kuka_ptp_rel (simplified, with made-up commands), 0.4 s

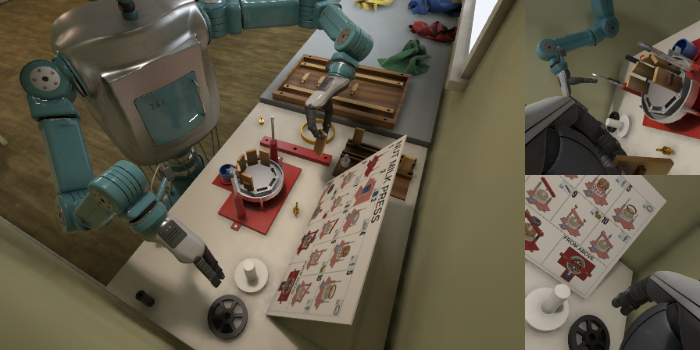R joints 53 23 -19 105 29 -99 16, 587 -218 933, 0 0 -100, 98 17 0, 96, tips 15 -12 123, 21 105 125, 4 106 125. L joints 98 58 -83 93 124 -59 -81, 552 210 983, 36 -18 -91, 18 98 -12, 3, tips 15 -37 124, 20 -55 126, 5 -55 125. Torso joints 240. Base. Camera 862 -243 1482, -49 39 -78, 68 73 -6

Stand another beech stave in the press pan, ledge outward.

R: PTP_REL {A1 -0.08, A2 0.00, A3 -0.01, A4 -0.01, A5 -0.03, A6 0.07, A7 -0.01}
R: GRIP(95.9)
L: PTP_REL {A1 -6.03, A2 -4.84, A3 0.58, A4 6.43, A5 0.70, A6 2.09, A7 -2.74}
L: GRIP(0.0)
